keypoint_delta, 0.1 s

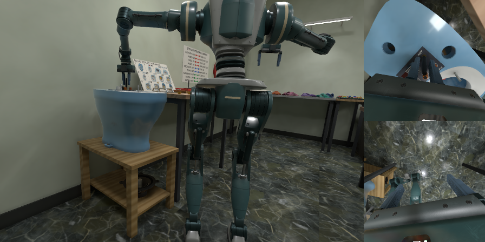R 555 -177 1237, 0 100 -1, 100 0 -10, 110. L -384 -10 1291, 1 100 1, 99 -1 -12, 24. Base. Camera 846, 1 18 98, 100 -5 0

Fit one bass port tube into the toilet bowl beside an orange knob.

R500500500500500500500500500 L500460500500500500500500500
